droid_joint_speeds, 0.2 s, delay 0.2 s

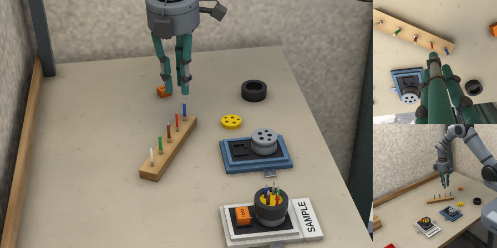R joints 5 -9 38 98 -14 52 -48, 602 13 998, -2 -1 -100, 62 -78 -1, 24. Torso joints 856. Camera 674 1090 1677, -6 -81 -59, -99 11 -4

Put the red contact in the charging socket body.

[-0.02, 0.00, 0.08, -0.10, -0.04, 0.07, -0.04, 0.81, 0.000]
